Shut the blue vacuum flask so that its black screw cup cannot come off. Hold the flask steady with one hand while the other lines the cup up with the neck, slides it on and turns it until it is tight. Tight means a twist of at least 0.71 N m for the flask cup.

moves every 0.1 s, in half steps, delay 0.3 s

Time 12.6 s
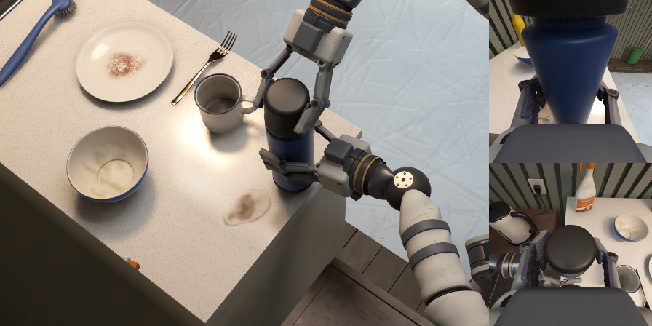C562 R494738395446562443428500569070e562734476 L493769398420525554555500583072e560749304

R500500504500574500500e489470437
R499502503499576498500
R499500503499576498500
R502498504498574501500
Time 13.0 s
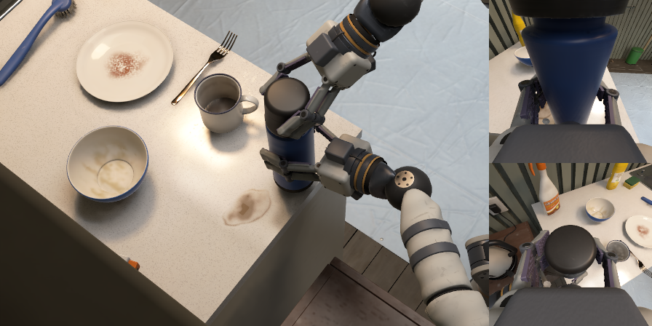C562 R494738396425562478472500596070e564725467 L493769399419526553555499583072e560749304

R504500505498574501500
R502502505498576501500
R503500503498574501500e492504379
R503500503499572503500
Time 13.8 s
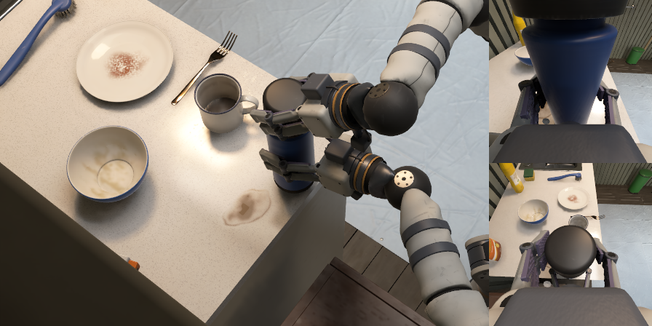C562 R494738399443562554568499573070e563720422 L493769399419526553555499584072e560749304

hold
hold
R501500497 L501498502
hold
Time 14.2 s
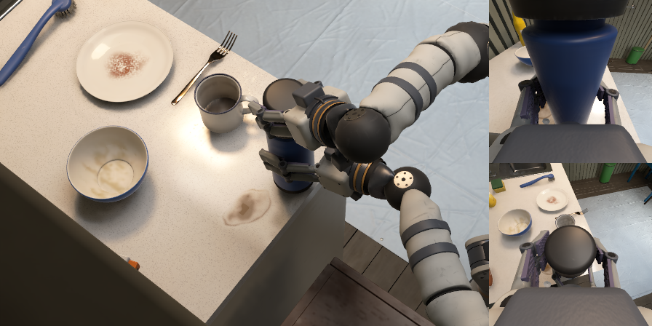C562 R494738399455562564581500558070e563727409 L493769398419525553555500583072e560749304

R500500500501496502500
R497498499501480502500
R497496499500458500500e504452592
R497496499499434498500
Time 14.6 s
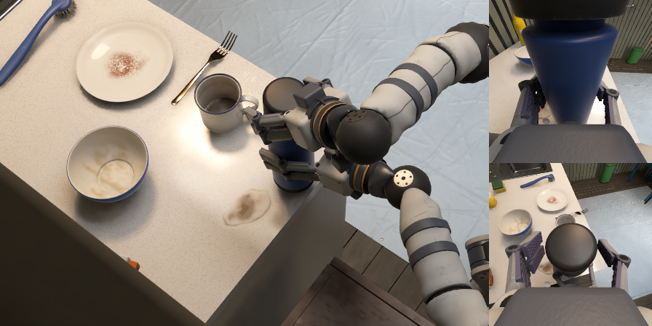C562 R494738399453561564581500559094e563726410 L493769399419526553555500583072e560749304

R498498496497416499500
R499502494497404497500e503492665
R500500491497398497500e487530663
R500500491497398499500e485554653
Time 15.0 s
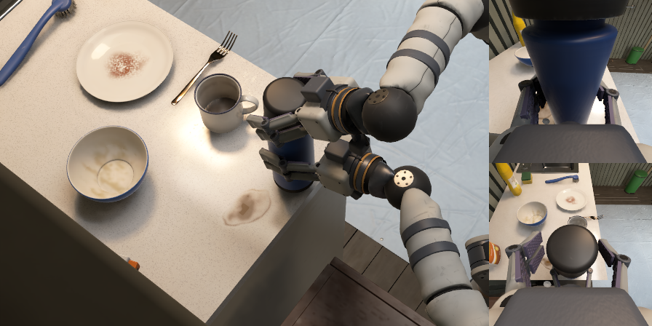C562 R493738398431561539549500587093e565716434 L493769399419526553555500583072e560749304

R501498493497398499500e491564631
R502498495499396498500
R502500495499398498500
R502498495497398499500
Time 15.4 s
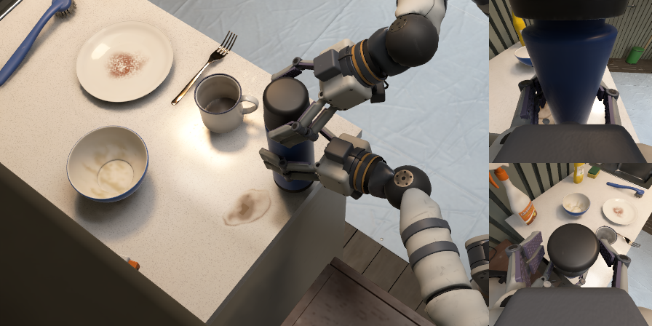C562 R494738396422562490487500599093e563722458 L493769399419526553555500583072e560749304

R503498497496398500500
R504500498496408502500
R504500498496418502460
R503500497497440499460
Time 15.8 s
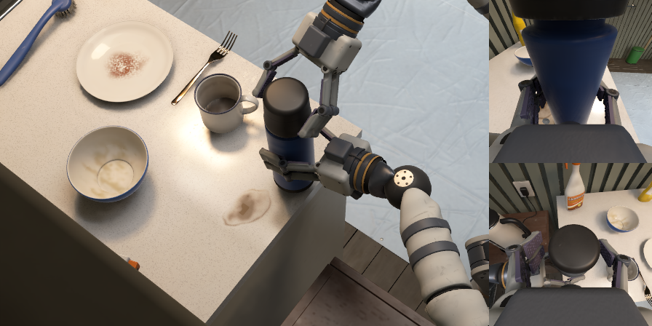C562 R495738395455563436418501558093e558738475 L493769399419526553555500583072e560749304

R503502497499458498460
R501502497500476500500
R500502500500490500460
R500502500500498500490
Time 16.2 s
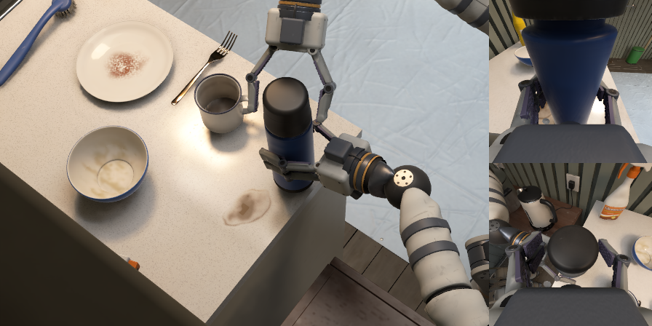C562 R496738395489561422401501515087e551741466 L493769399419526553555500583072e560749304

R500502500500502500490
R500502500500502500490
R499500498500500500500
hold
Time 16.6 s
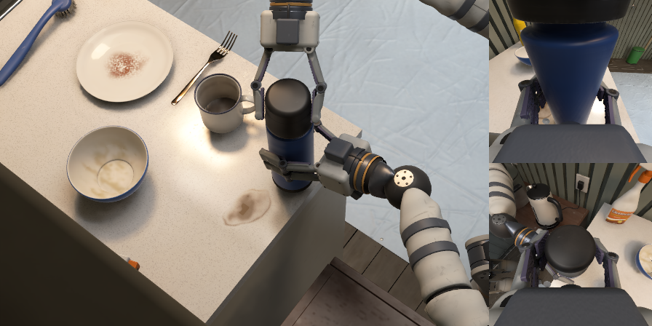C562 R496738395492561421401501511072e551741464 L493769399419526553555500583072e560749304

hold
R500502500
hold
hold
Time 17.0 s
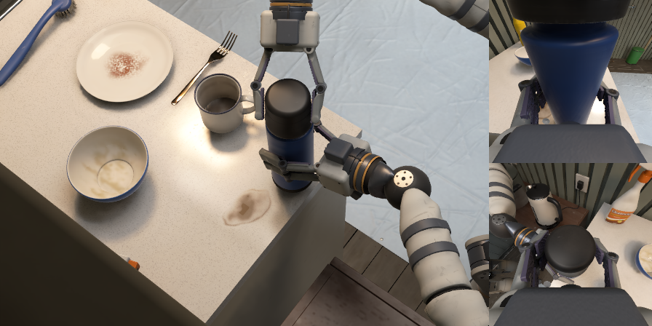C562 R496738395492561421401501511072e551741464 L493769399419526553555500583072e560749304

R496500500500516500500e503506516
R494502501501534502500
R494502501501552502500
R495500502501566502500
R495500502501572502500e539474538
R495502504501574502500
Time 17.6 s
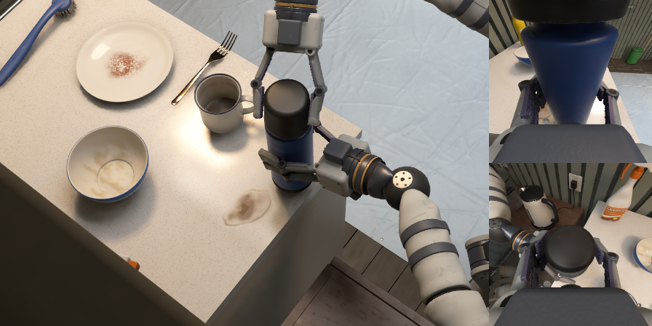C562 R495738395483562423403501522072e552742468 L493769398420526554555499583072e560749304

R495502504501574502500
R495502504502574499500
R497502503502572499500e515446454
R497502503502574499500
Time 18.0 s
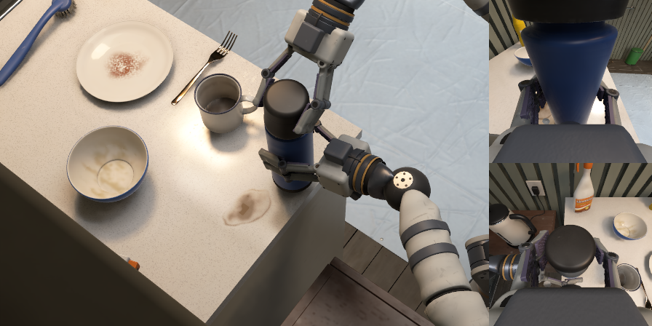C562 R494738395444561444430501572072e561734475 L493769399420525554555499583072e560749304

R498502505502576499500e494460422
R498500505500576500500
R500502504500576500500e492470398
R500502504500574500500
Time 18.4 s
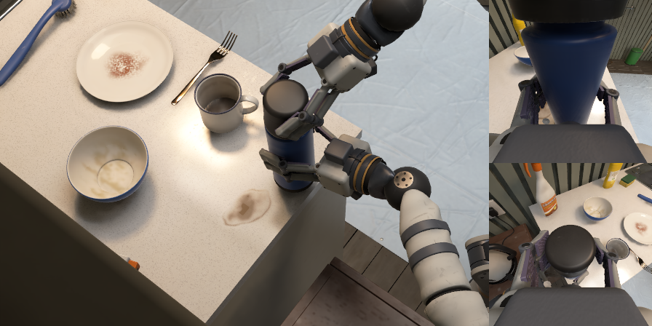C562 R493738396425561476470501595072e564725468 L493770399419525554555498583072e560750304

R502504504500576500500
R502502504500572500500
R504502500501554502500
R504502500501534502500
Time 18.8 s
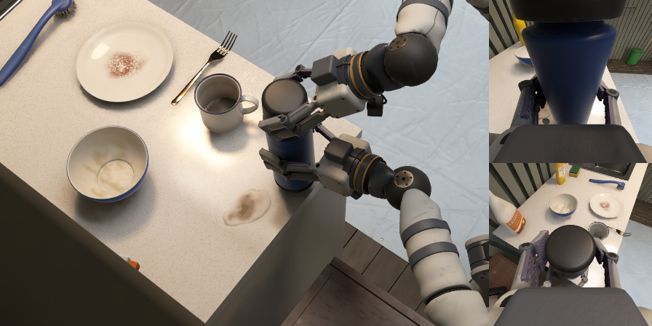C562 R493738398423562518523501597072e563719448 L493769399419525553555499584072e560749304

R503502501500524500500
R502502499500522500500
R502502499500522500500
R502502499500524500500
